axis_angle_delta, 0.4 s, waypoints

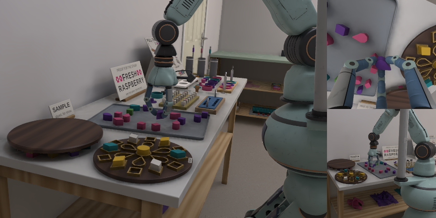R 370 231 78, 0 -1 -100, 9 100 -1, 23, tips 0 -20 146, 16 9 147, -17 10 146. Base. Camera -58 1112 365, 41 -87 -27, -89 -44 5

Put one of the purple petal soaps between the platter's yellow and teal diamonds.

position: -7.1 11.9 -0.4; rotation: 0.01 -0.01 -1.00 23.4; gripper: 0.8; thumb: 0.0 0.5 -0.1; index: -0.7 -0.4 -0.3; middle: 0.7 -0.3 -0.3
base: 0.0 0.0 0.0
